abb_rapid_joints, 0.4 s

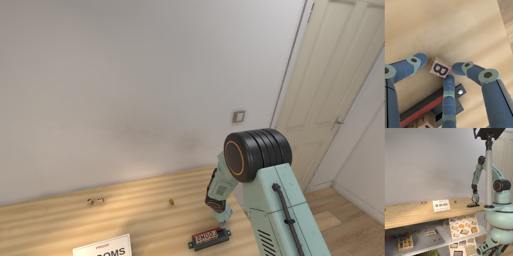R joints -1 35 120 -59 22 -155, 427 -75 831, 11 -31 -94, -85 -52 7, 31, tips 0 -44 147, 12 7 147, -11 7 147. Torso joints 285. Base. Camera 61 187 1566, 86 -22 -46, -25 -97 0
MoveAbsJ [-0.5,34.6,120.0,-59.2,21.5,-155.3], vmax, fine, tool0;
g_MoveTo 31.4;
Set_thumb [0.0,-43.6,147.1];
Set_index [12.1,7.4,146.8];
Set_middle [-11.3,6.9,146.7];
Set_torso [284.9];
Set_base [0.0,0.0,0.0];

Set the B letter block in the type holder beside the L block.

MoveAbsJ [-0.5,34.6,120.0,-59.2,21.5,-155.2], vmax, fine, tool0;
g_MoveTo 17.3;
Set_thumb [0.0,-33.3,147.2];
Set_index [6.2,3.3,145.4];
Set_middle [-5.3,3.0,144.7];
Set_base [0.0,0.2,0.0];
